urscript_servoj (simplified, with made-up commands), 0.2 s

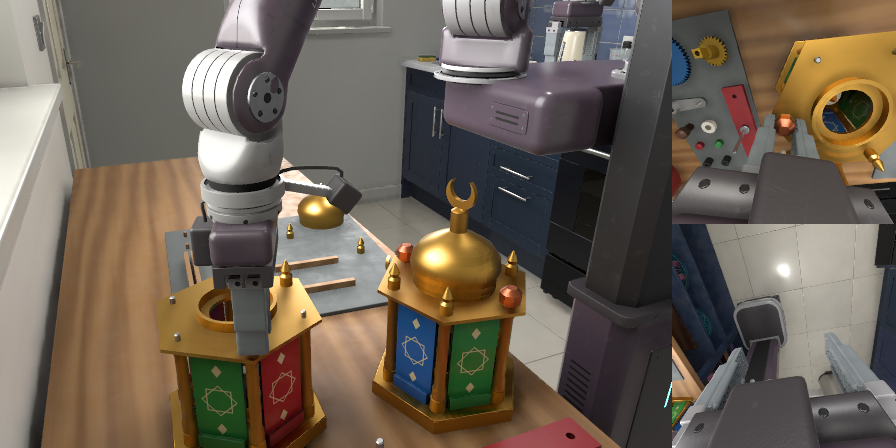R joints 13 2 20 125 0 34 -13, 328 -247 329, 0 0 -100, 0 -100 0, 94. L joints 119 44 31 67 0 38 -49, -170 595 170, 0 -1 -100, 94 -34 0, 23. Torso joints 861. Base. Camera -602 691 464, 85 -36 -39, -39 -92 0
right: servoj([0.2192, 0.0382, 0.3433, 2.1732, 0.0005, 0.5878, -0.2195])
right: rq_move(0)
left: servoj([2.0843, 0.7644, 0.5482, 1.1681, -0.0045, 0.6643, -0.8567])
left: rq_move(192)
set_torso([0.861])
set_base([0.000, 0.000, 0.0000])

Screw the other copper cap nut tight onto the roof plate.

left: servoj([2.0874, 0.7765, 0.5394, 1.1564, 0.0038, 0.6785, -1.3463])
left: rq_move(254)
set_base([0.000, 0.000, -0.0002])
